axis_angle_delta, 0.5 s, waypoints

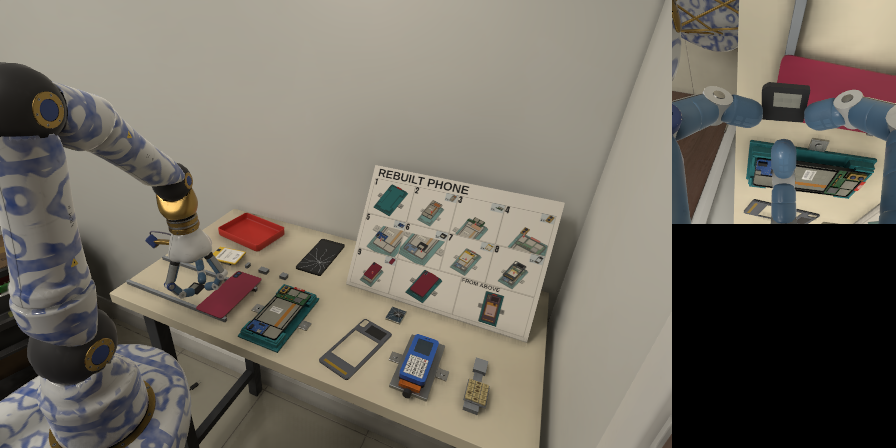R 347 -15 889, -3 -12 -99, 88 -47 3, 28, tips 0 -25 132, 19 13 132, -16 9 130. Base. Camera -260 -488 1479, 83 24 -51, 28 -96 2

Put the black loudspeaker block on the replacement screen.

position: -0.7 -8.5 1.1; rotation: 0.07 -0.03 1.00 43.3; gripper: 1.4; thumb: 0.0 0.3 -0.2; index: -0.2 -0.6 -0.2; middle: 0.0 0.0 0.0
base: 0.0 0.0 0.0
